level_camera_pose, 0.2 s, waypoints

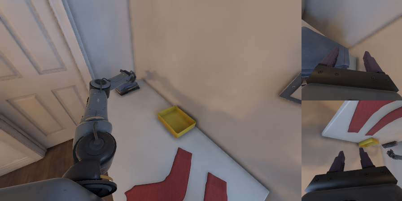R 312 426 -36, 10 57 81, -99 0 13, 46. L -227 430 977, -30 28 91, 69 -60 41, 76. Base. Head 80 38. Camera 598, 0 62 79, 100 0 0
R578606241510557581401500513046 L443607494470528591569440541076 B500500500 E500500

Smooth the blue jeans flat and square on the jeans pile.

L439607495467525591559430541079
